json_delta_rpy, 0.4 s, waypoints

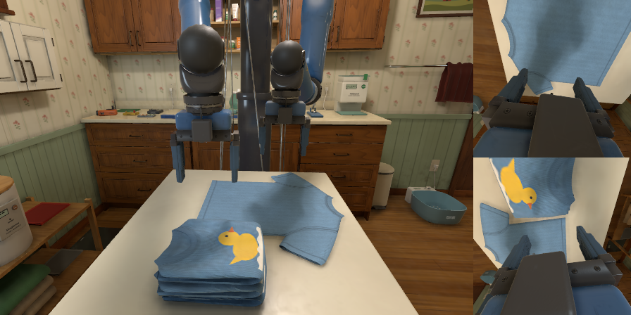R 638 -68 990, 0 0 -100, 8 -100 0, 94. L 446 91 983, 0 0 -100, -5 -100 0, 94. Base. Camera 1073 35 1180, -94 -10 -33, -10 99 -1

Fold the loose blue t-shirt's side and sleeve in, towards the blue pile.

{"right": {"position": {"x": -33.3, "y": -4.0, "z": -12.5}, "rotation": {"roll": 0.0, "pitch": 0.0, "yaw": 10.4}, "grip": 0.86}, "left": {"position": {"x": -18.2, "y": 3.1, "z": -11.8}, "rotation": {"roll": 0.0, "pitch": 0.0, "yaw": -6.6}, "grip": 0.86}, "base": {"forward": -0.1, "left": 0.1, "turn_left": 0.0}}
